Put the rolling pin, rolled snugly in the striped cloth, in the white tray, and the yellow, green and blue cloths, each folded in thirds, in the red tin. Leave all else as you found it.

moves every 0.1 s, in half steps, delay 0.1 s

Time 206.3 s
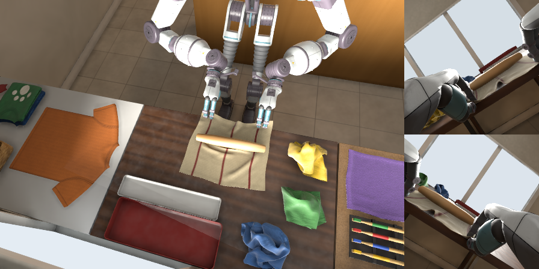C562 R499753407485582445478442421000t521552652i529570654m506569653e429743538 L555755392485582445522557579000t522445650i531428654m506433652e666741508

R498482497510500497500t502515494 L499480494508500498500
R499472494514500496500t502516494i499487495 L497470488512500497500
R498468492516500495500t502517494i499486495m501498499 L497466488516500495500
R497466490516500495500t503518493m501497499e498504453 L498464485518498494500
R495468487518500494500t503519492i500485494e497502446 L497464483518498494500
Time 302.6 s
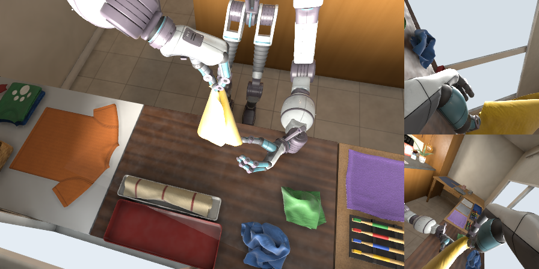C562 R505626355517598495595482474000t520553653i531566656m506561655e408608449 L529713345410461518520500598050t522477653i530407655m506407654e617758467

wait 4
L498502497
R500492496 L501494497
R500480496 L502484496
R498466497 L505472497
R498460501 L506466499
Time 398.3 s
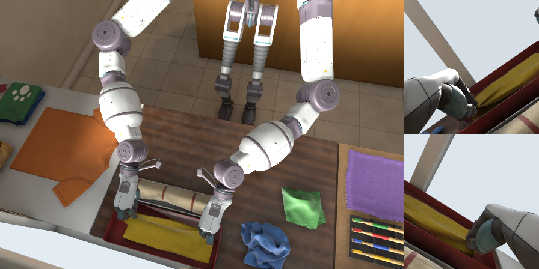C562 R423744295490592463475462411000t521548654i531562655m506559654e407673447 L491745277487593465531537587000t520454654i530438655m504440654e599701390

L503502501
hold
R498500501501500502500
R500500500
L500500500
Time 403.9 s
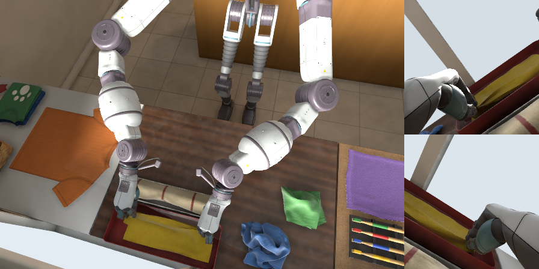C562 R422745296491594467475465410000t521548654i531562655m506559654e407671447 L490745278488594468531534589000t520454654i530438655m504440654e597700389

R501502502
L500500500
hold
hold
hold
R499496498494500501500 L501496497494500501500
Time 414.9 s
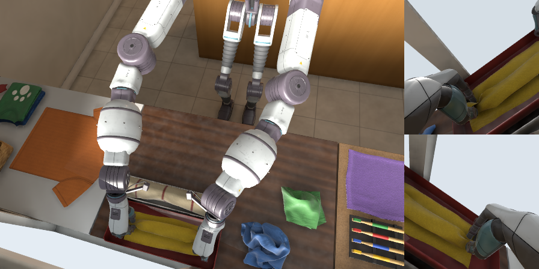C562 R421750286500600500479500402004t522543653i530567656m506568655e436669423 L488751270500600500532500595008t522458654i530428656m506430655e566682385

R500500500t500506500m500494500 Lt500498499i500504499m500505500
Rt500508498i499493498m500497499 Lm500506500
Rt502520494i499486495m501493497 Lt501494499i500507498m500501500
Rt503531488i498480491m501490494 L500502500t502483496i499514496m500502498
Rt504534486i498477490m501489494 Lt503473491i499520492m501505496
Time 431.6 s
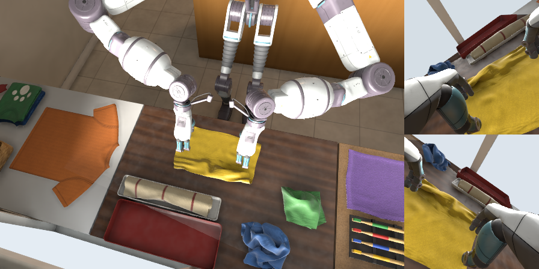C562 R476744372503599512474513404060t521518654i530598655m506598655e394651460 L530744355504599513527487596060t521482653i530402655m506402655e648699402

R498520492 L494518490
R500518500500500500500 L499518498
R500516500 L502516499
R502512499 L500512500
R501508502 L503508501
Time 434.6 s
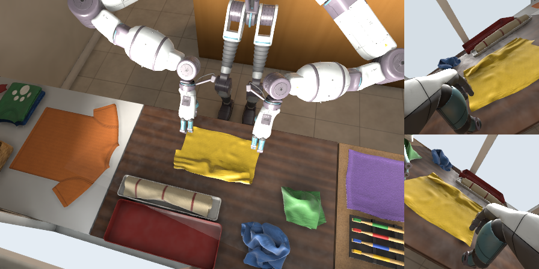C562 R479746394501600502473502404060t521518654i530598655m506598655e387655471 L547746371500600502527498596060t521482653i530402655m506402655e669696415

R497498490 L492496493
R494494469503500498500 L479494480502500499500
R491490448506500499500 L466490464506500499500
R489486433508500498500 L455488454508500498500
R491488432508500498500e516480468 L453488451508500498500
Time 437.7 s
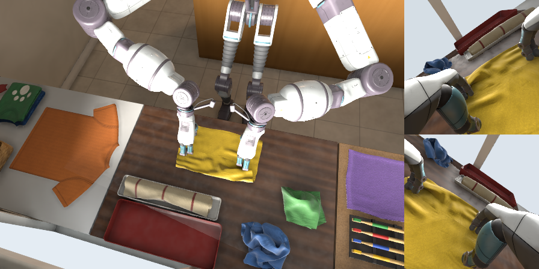C562 R479751372504599513473513405060t521518654i530599655m506598655e396654457 L532751356503599513527487595061t521482653i529401655m506402655e651701405

R511504507 L513504511
R510504506m499499500 L510504510i501501500
hold
R504504502i500499500
hold
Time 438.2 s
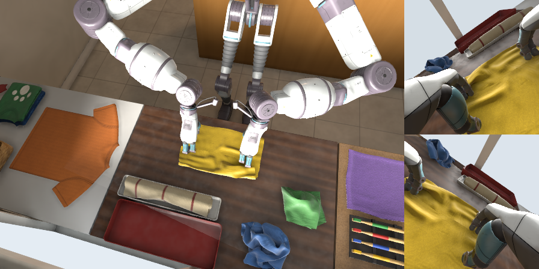C562 R481751374504599513473513405060t521518654i530598655m506598655e396655456 L535751359503599513526487596060t521482653i530402655m506402655e653701406

hold
R501492502 L503492501e501488495
R500482504500500500500 L505482501
R501474506498500501500m500501500 L506476503497500499500
R501478513497500502500 L510480510
R500484528494500501500 L522484522494500501500
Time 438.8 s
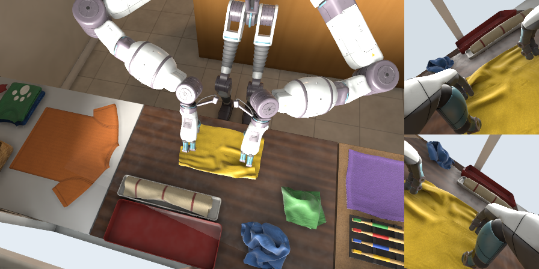C562 R482748374504599513473513405060t521518654i530598655m506598655e396653457 L536748359503599513526487596060t521482653i530402655m506402655e654699406

R499492547494500501500 L537490532494500501500
R501498562492500502500e478502534 L548496546492500502500
R501498569493500504500e480500533 L551496552492500502500
R503502565495500503500e481506532 L543502551492500502500
R503508558494500501500e485512530 L536506546
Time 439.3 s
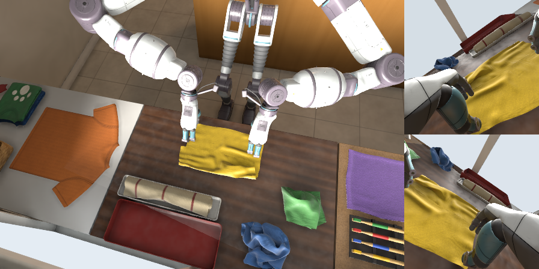C562 R482745386502600506473506404060t521518654i530598655m506599655e391654464 L545746368502600507526493596060t521482653i530402655m506402655e665697412

R504516551 L528516541497500502500
R504522544497498502500 L523520533496500500500
R504522528 L514520524
R502522515498500501500 L506518515498500501500
R501520506498500501500 L501520506
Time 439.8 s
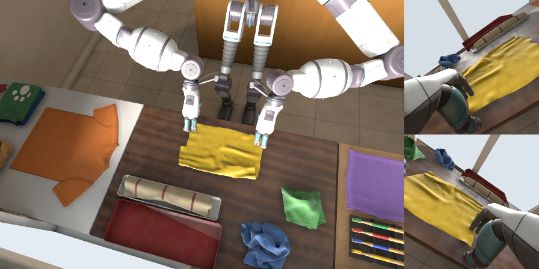C562 R482749398501600502474502404060t521518654i530598655m506599655e389658470 L551749377501600502526498596060t521482653i530402655m506402655e674696420

R500518504498500501500 L502520503498500501500
R503512505498500501500 L502514503e504498502
R502508508497500499500 L503510510497500499500
R506508518496500500500i500501500 L506506518496500500500
R507508524497500502500e501508502 L506506527496500500500
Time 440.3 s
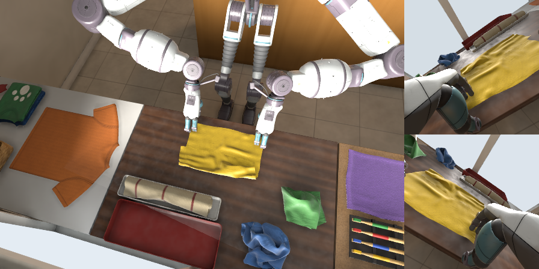C562 R483752399500600500473500404060t521518654i530598655m506599654e389660470 L552752378500600500526500596060t521482653i530402655m506401655e675697421

R508508530497500502500m500499500e499506503 L508508530494500501500
R508508530495500503500i499499500 L508508530492500502500
R507510528490500503500 L510510529489500504500m500501500
R505514525484500505500 L507512528484500505500
R505516525478500506500m501498501 L508516526478500506500
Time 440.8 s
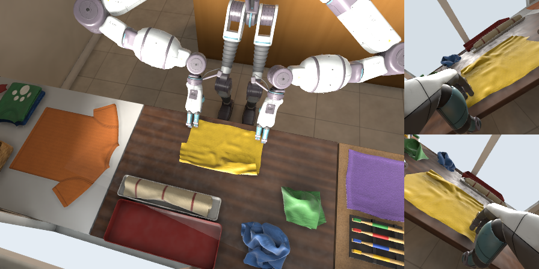C562 R485753405498600493474492404061t521518654i529599655m506599654e389663472 L554753384498600493526507596060t521482653i530402655m506401654e678698426

R505518525473500509500i500499500 L506518527472502507500m500502500
R505520525470500508500e508546507 L507518524470502508500
R506520522470500508500 L507518524470500508500m500503500
R507520519472500507500m500496500 L505518520471500510500
R506520518473500509500 L504518519470500508500m500503500e510518533
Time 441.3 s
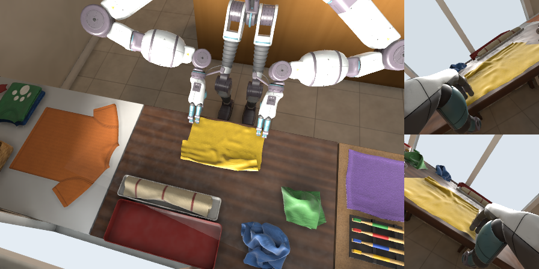C562 R486755409492595469475468409061t521518654i529598655m506600655e390674474 L555756389492595470526531591060t521482653i530402655m506400654e683702435

R505520516473500509500m499495499 L504518519470500508500
R505520516470500508500e512556516 L504518519470500508500m500504500
R504520514470500508500m500494499e512566532 L505518516473500509500
R503520517472500507500m500495499e511570542 L505518516472500507500
R502520515473500509500i501500500m500495499e512566544 L503518517472500507500
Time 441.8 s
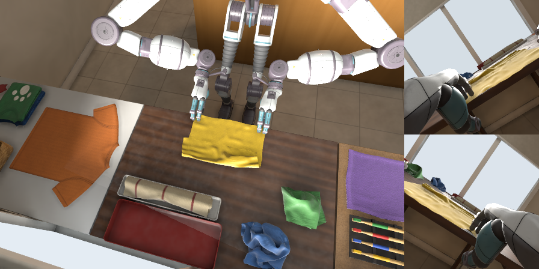C562 R487758412485583446478444420061t521518654i529598655m506599655e393687477 L556759393485583446522556580060t521482653i530402655m506401655e685706444

R504518514473500509500e513562543 L502518515472500507500
R503516512476500507500e512550537 L503516512476500507500i499500500m501504499
R503514510481500504500e510538529 L503514510482500506500
R500510504489500502500i500498500e506522518 L503510505490500503500
Li500502500
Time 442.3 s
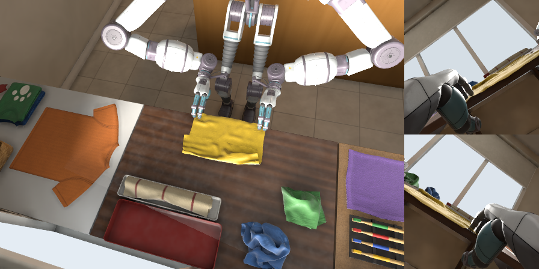C562 R487760415481568430482427434061t521518654i530599655m505599654e396701487 L557761395481568430518573566061t521482653i530401655m506401655e684711449

hold
Rm501495500
Ri500498500 Lm499504500
R500504500500500500500t500504500i500496500m500499500 L499504498500500500500t500496500i500504500m499501500
R499504498497500502500t500507500i500493500m499500500e502510511 L499502498497500502500t500493500i500507500m499500500
R498502497495500503500t500510500i500490500m499500500e501514518 L498502497492500502500t500490500i500510500
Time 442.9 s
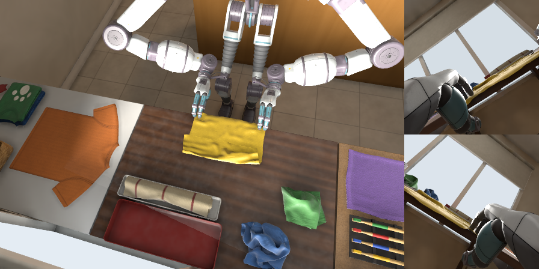C562 R487760415480566428482425436059t521520654i530598655m506599655e397702488 L557761395480566428518575564059t521480654i530402655m506401655e684712450

R498500497492500502500t500511500i500496500m501500500e503516521 L498500497490500503500t500489500i500512500
R499500498490500503500t500511500i500501500m501500500e505514516 L498500497490500503500t500489500i500499500
R498500497490500503500t500510500 L500500496492500502500t500490500
R501500497490500503500t500504498i500493499m500496499 L500502496491500501500t501496499i500507499m500504500
R501498497492500502500t500499500i500497500m500498500 L501498497491500501500t500501500i500504500m500501500
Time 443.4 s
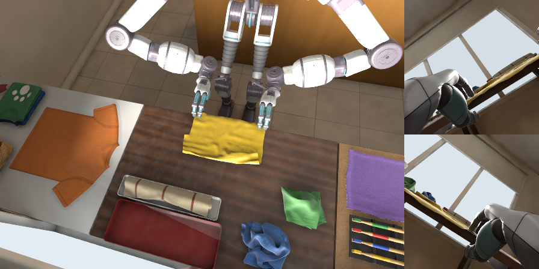C562 R487760414478560423484420442042t522535654i530596655m506598655e397706491 L556760394478560423516580558042t521465654i530404655m505401654e683713450

R500498500492500502500t500501500i500495500m500496500 L500498500492500502500t500499500i500506500m500504500
R499498498494500501500t500501500i500495500m500494500e500508512 L500498500494500501500i500506500m500506500
R500498500494498501500t500502500i500491500m500491500e499512519 L499498498494500501500t500497500i500509500m500510500
Rt500502500i500490500m500489500e500512523 L499496498i500506500m500511500
R500496500i500494500m500489500 L499496498498500501500i500507499m500511500
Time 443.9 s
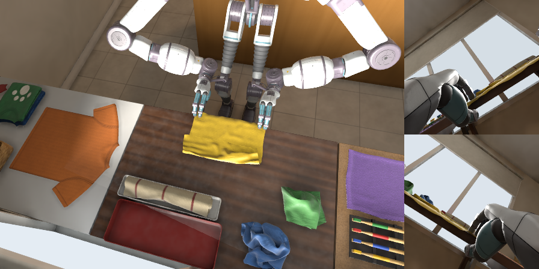C562 R487759414478555419486416447031t522536653i530586655m506589654e398708493 L556759394478555419515584553030t522463653i530414655m505411655e683715451

R500496500498500501500i500493499m500495500 L500496500498500501500t500496499i500507499m500501500
R500498500m500495500 L500498500t501484495i500513496m501502498
R500498500498500501500t500506498i499494498m500497499 L500498500498500501500t499500500i500504500m500503500
Rt501516495i499488497m500494498 Lt500499500i500504499m500503500
Rt500499500i500498500m500497500 Lt501494498i500508498m500505499
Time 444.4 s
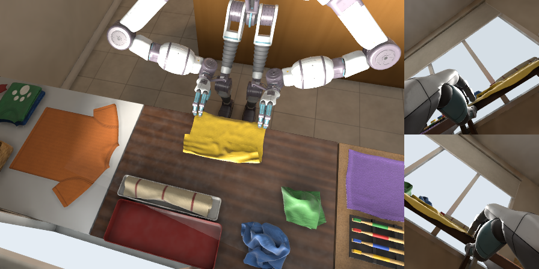C562 R487757414478553418486415449015t522544651i530579654m506580654e398708495 L556758394477553418514585551017t521458652i530421654m506419654e683715451

Rt500501500i500497500m500498500 Lt502482494i500514496m500507498
Rt501507499i500492498m500496499 Lt501488496i500511497m500505498
Rt499495501i500500501m500499500 Lt500497500i500508498m500502500
Lt500504502i500505499m500500501
Rt499490502 Lt500506502i500503499m500499501
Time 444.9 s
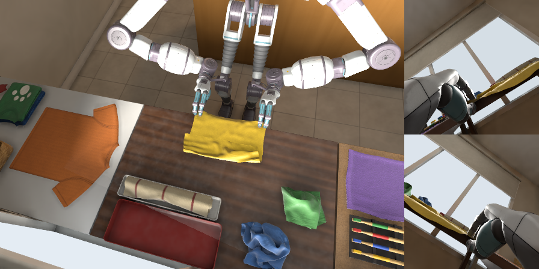C562 R487757414478553418486415449013t522545652i530578655m506578654e398708495 L556758394477553418514585551002t522446649i530425654m506424653e683715451

Rm499500500 Lt499506502i500503500
Ri500499499 Lt499505502
Lt499504502i500503500
Ri500498499m500499500
hold
Lt500501500i500502499
Rt500501501i500497500m500497500 L501504497t500499499i500504499m500501500
R499496498t500504501i500494500m500494500 L501498497t501490497i499509497m500503499
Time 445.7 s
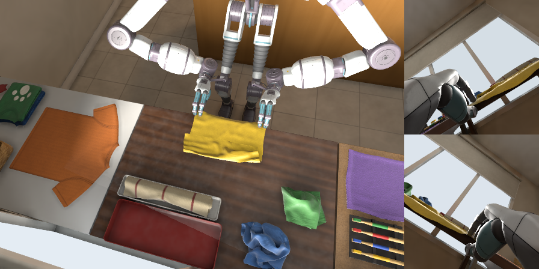C562 R487757414478553418486415449021t521538653i530579655m505579655e398708495 L556758394477553418514585551011t521455652i530424654m506423654e683715451

R500492500t500505500 L499492498t502481493i499516495m500507498
R500490500t500506499i500493499m501493499 L499490498t503477491i499518493m501508497
R500490500t500506499i500493499m501493499 L500490500502500499500
R498490501502500499500m500494500 L501492502502500499500i500515495
R498494501503500498500t500503500i500496500m500495500 L501494502502500499500t502482493m500502500
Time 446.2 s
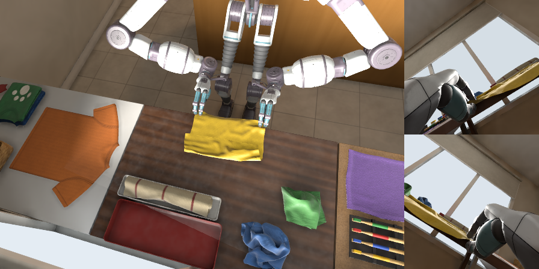C562 R487755414478553418486415449005t521545653i530570654m506570654e398708495 L556756394477554419514584552000t522446650i529429653m507432651e683714451

R501496502t500503500i500496500m500495500 L501496502502500499500i500516494
Rm500495500 L500498500t503482493i499517494m500502500
Rt500504500i500496500m500495500 Lt503481492m500503499
R500502500t500504500i500495500m500495499 Li499518493
Rt500505500i500495500 Lm500503499
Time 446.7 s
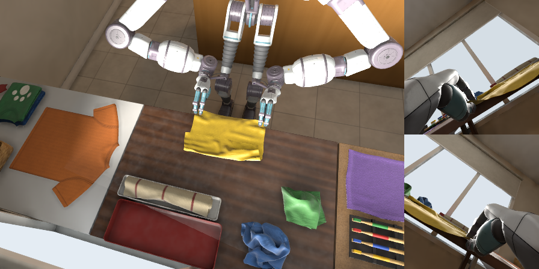C562 R487754414478555419485416447000t522548653i530566655m506563655e397707496 L557755394478555419515584553000t521446650i530429654m506432651e684713451

Rt500506500i500494499 Lt503480491
Rt500508498i500493498m500497499 Li499518493
Rt502520493i499486495m501493497 Lm500503499
Rt503530487i498479491m501490495
Rt504533486i498477490m501490495
Li500519493m500503499
Rm501491495
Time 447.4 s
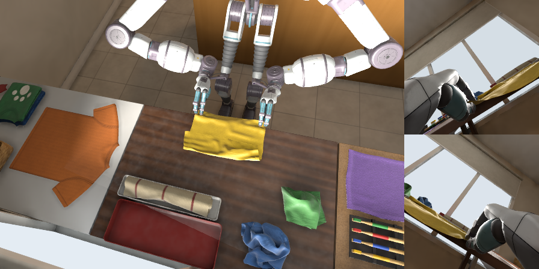C562 R487754414478555419485416447000t521550654i531563655m506559654e397707496 L556755394478555419515584553000t521446650i529430654m506433652e684713451

Lt504479491
Li500519492m500504499
R499498498 L499498498t504478491
R498488492502500499500 L498488492504500500500
R495478484506500499500 L496476486506500499500
R493466476510500497500 L494464478508500498500t504478490i500520492m501504498
R492460474511500496500e485470490 L492458474510500497500e505478476
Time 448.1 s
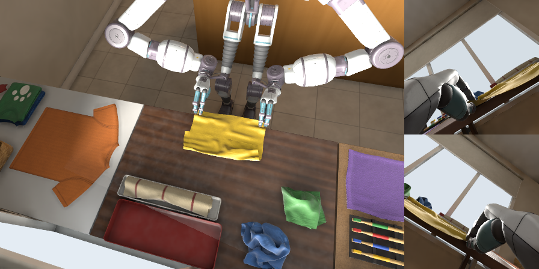C562 R487752413478556420485417446000t521550654i530563655m506559654e396706496 L556753393478557421515582555000t521446651i529430655m506434652e684712450

R492454470511500496500e485464486 L492452470512500497500e504474470
R491452468512500497500 L493450467514500496500
R491448464514500496500 L491448464516500495500
R489448460518500494500 L489448460516500495500
R485444453519498493500e481446483 L487444454518502494500
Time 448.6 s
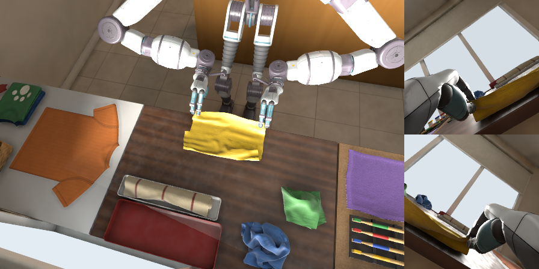C562 R485742405480565427483424437000t521550654i530563655m506559654e392697493 L554742386480566427517575563000t521446651i529430655m506434652e685706444

R484442449522498494500e478438478 L486444448520502495500
R484438444522498494500e480436477 L487440445522504494500
R485438446524496493500e482438480 L487438445524504493500
R483436450522496494500e483436482 L489436449524504493500
R486436455522496494500e485436481 L487436454522502494500
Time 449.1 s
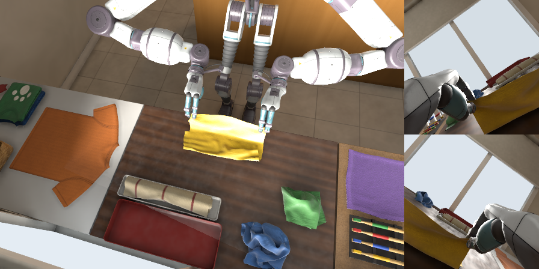C562 R481726392485580441481439423000t521550654i530563655m506559654e386680487 L550727372482580442523560576000t521446651i529430655m506434652e683696430

R487432457520498495500e490438478 L488436456519502493500
R488432456520498495500e491438477 L488436456519502493500
R487432457519498493500 L488434456519502493500
R488432459519498493500 L489432458520502495500e478458450
R489430465520498495500 L490430462518502494500e477456453
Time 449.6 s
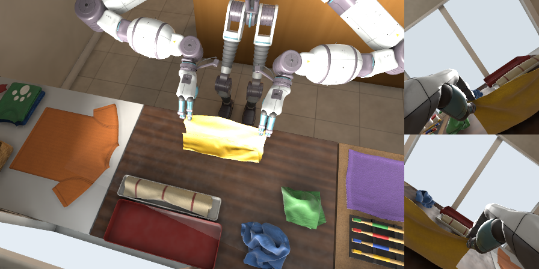C562 R478710382490589456480455413000t521551654i530563655m506560654e384665482 L548711362486589457528545585000t521446651i529430655m506434652e678687418

R492428470519498496500 L491428468518502494500
R493428476518498494500 L493430476518502494500
R495432484518496494500e501448486 L497432483518502494500
R499426494519496496500 L499426494518502494500
R502420503519496496500 L501420502519504493500e479454464
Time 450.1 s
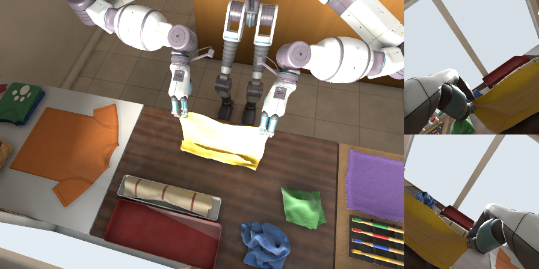C562 R476693376494595470481470407000t520551654i530563655m506560654e384652478 L546694356490595472532530590000t521446651i529430655m506434652e672677408

R503416510520498495500 L502418511519504493500e477450465
R503416512520498495500 L503416512519502493500e476450466
R505418516519498496500 L504420514519502493500
R503426517517498497500 L504426514517502493500
R504440514515498498500 L505442513515502494500
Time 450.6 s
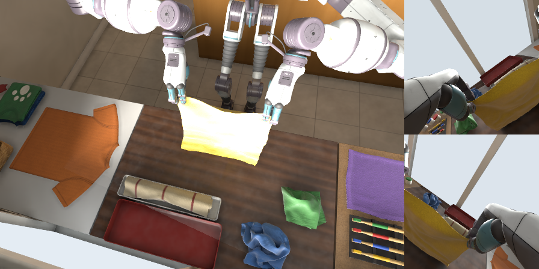C562 R477675379498599485482484403000t520551654i530563655m506560654e385642476 L547675359494599486535515592000t521446651i529430655m506434652e667668401

R503452510512498497500 L502452511511502496500
R503474505 L500474504
R501490502 L501490502
hold
hold
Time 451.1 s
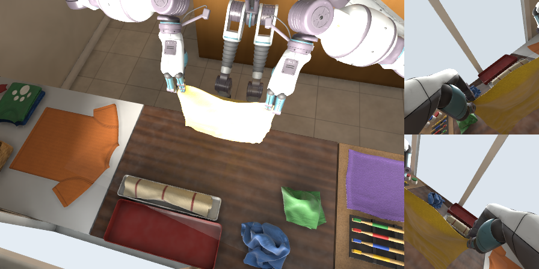C562 R477665382499600493484493402000t520551653i530563655m506560655e386637474 L548666362497600494537506593000t521446651i529430655m506434652e664663397

hold
hold
hold
hold
hold
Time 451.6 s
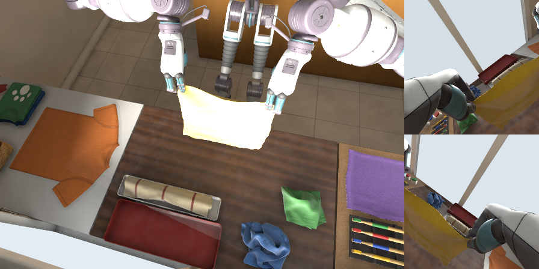C562 R477665382499600493484493402000t520551653i530563655m506560655e386637474 L548665362497600494537506593000t521446651i529430655m506434652e664663397

hold
hold
hold
hold
hold
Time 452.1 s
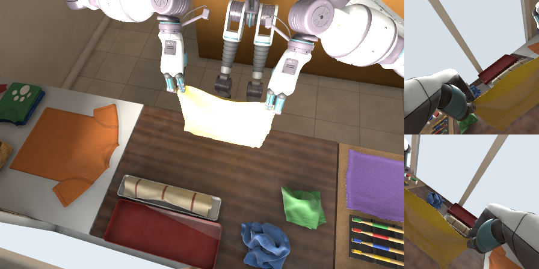C562 R477665382499600493484493402000t520551653i530563655m506560655e386637474 L548666362497600494537506593000t521446651i529430655m506434652e664663397

R499502503503500501500 L501500502
R501504518509500499500e499490503 L502504515507498496500
R503508533515502498500 L505508532513496495500
R505512548520504495500 L507512549519496493500
R507514556523504496500 L509514555523496491500e501478495
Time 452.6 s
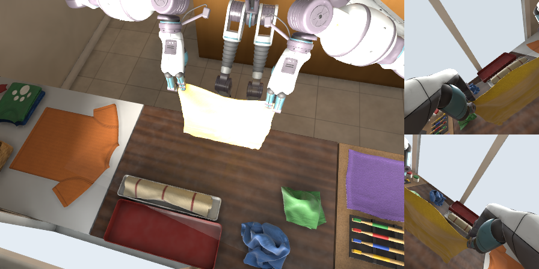C562 R477666385500600498483498401000t520551653i530563655m506560655e386635474 L548666365499600498536502593000t521446651i529430655m506434652e663662397

R509514555523504496500 L508514553523498491500e505460497
R509516548523502496500 L509514548521498492500e513454502
R509516539521502497500 L510516541519498493500e512462505
R507518533517500497500 L509518532518498494500e509478504
R507518524512500497500 L507518524513500495500
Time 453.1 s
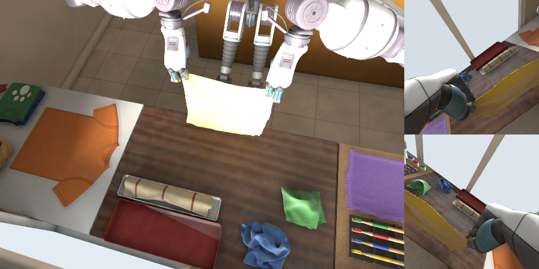C562 R479670399504599516481517403000t520551653i530564655m506560655e385635475 L551670378505599516533483593000t521446651i529430655m506434652e665655397

R506520518511500498500 L504518519510500497500
R502516508 L501518509
R501516497 L500518496
R496518486496500500500 L498518485497500502500
R493518476494500501500 L493518476492500502500
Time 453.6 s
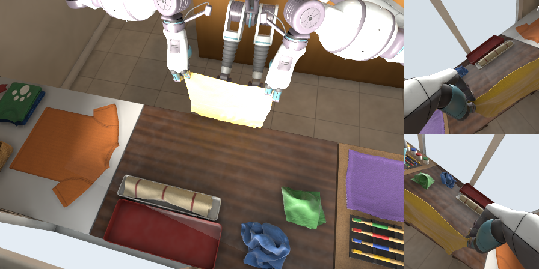C562 R480674402505597523481523405000t520551653i530564655m506560655e385637475 L552674382508597522532476592000t521446651i529430655m506434652e665655397

R490518471491500501500 L493518472490500503500
R491520468489500502500 L491520468490500503500
R490524467488500503500e499506503 L492522466490500503500
R492528466488500503500e502510499 L492526466490500503500
R489530465489500502500e502516499 L491530464489500504500
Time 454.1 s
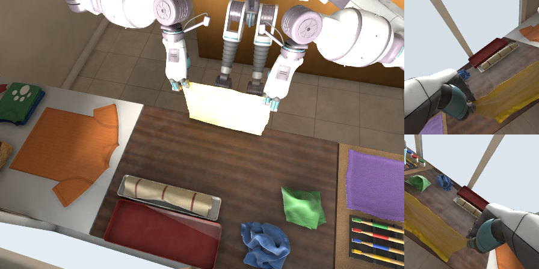C562 R479679395503599516481516403000t520551653i530563655m506560655e385640475 L550679375505599516533484593000t521446651i529431655m506434652e666658398

R488534463489500502500e500522500 L490534462489500504500
R489534460489500502500 L489534460489500504500
R488536459489500502500 L490536459490500503500
R488540456490500503500 L489540458490500503500
R486542455490500503500 L488544456490500503500
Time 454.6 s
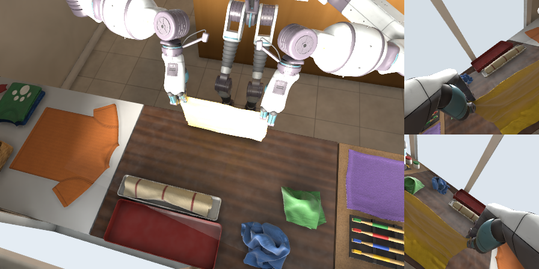C562 R476688385502600507481507402000t520551653i530563655m506560655e385644474 L547688365502600507533492594000t521446651i529431655m506434652e666663399

R487546454491500501500 L489546453490500503500
R485548453491500501500e504522495 L488546451492500502500
R486548452492500502500e506520490 L486548452492500502500
R486548452490500503500e507522489 L486548452492500502500
R487550454491500501500e507526492 L487550454491500505500
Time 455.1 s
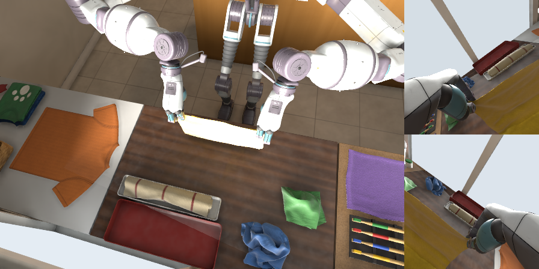C562 R472699373500600500481500402000t520551654i530563655m506560655e387650472 L544699353500600501533499594000t521446651i529431655m506434652e664669399

R486546455491500501500 L489544453491500505500
R486544455491500501500 L488546456492500502500
R487548454489500502500 L489546453492500502500
R485548451489502502500 L486550452490500503500
R485550451492502502500 L488550451490500503500
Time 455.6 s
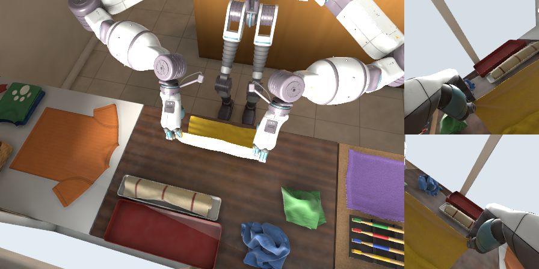C562 R469710361499600493481493402000t520551654i530563655m506560654e389657469 L540711341498600495533506594000t521446651i529431655m506434652e662675399

R485548451492500502500e511522487 L488548451490500503500
R485548453489500502500e510524490 L489546453490500503500
R487542457489500502500e508522491 L488544459491500505500
R488540463492500502500e510524490 L490540462493500504500
R491530468494500501500e510518490 L493532467494500501500
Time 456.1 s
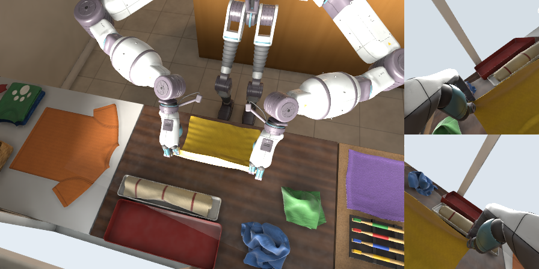C562 R466723348497599486481486403000t520551654i530563655m506560654e392664465 L537724328495599487533514593000t521446651i529431655m506434652e658683399

R492524474e506514494 L495522475494500501500
R495516487496500500500e503508498 L496514489
Re499504503
hold
hold
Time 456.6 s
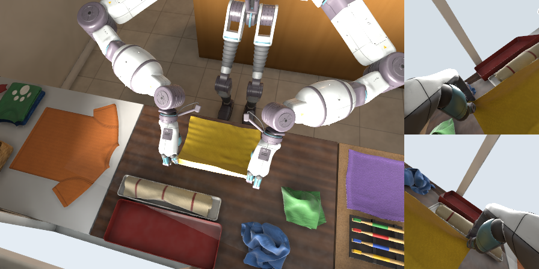C562 R464727343496598483481483403000t520551654i530563655m506560654e393666464 L535728323494599484533517593000t521446651i529431655m506434652e656684399

L502500499
hold
hold
L502500499
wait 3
R503502510500502500500 L502504508498498501500
R505506520497504499500 L504508519
